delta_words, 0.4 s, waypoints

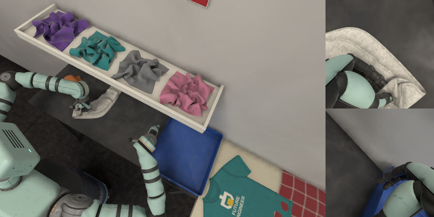R 47 870 286, 4 100 8, 46 -9 89, 68, tips 12 -1 105, 18 79 105, 3 79 105. L -367 950 447, -67 74 -7, -73 -68 -7, 6, tips 12 -30 104, 17 -49 105, 4 -49 105. Base. Camera 1776, 10 89 45, 99 -12 0

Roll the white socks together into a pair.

R right 0 tipaway 0t500500500i500500500m500500500 L right 37 down 1 away 4 tipaway 2 tipright 19 open 5t500503501i500497500m500498501 B500500500
